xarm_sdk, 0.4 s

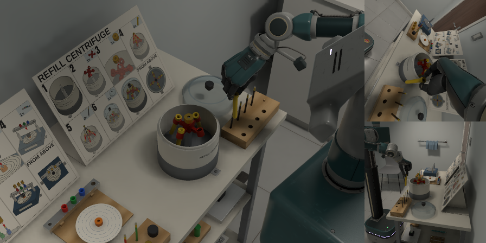R 494 -266 220, 24 -2 -97, 7 100 -1, 5, tips 15 32 125, 16 60 126, 6 44 68, -10 41 60, -22 41 55. Base. Camera -114 509 1169, 49 -47 -74, -68 -73 1
arm.set_servo_cartesian([494.3, -265.6, 220.2, -179.7, 13.7, 175.8])
arm.set_gripper_position(41)
arm.move_thumb(14.8, 32.4, 124.6)
arm.move_index(15.8, 60.1, 126.0)
arm.move_middle(6.4, 44.0, 68.1)
arm.move_ring(-10.4, 41.1, 60.5)
arm.move_little(-21.6, 40.5, 54.7)
base.move(0.0, 0.0, 0.0)

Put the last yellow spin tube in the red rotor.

arm.set_servo_cartesian([532.0, -181.2, 268.5, -181.4, 0.7, 186.5])
arm.set_gripper_position(0)
arm.move_thumb(15.3, 37.1, 123.5)
arm.move_index(16.3, 54.2, 124.2)
arm.move_middle(6.4, 44.0, 68.3)
arm.move_ring(-10.5, 41.1, 60.7)
arm.move_little(-21.0, 39.7, 54.3)
base.move(0.1, 0.0, 0.0)
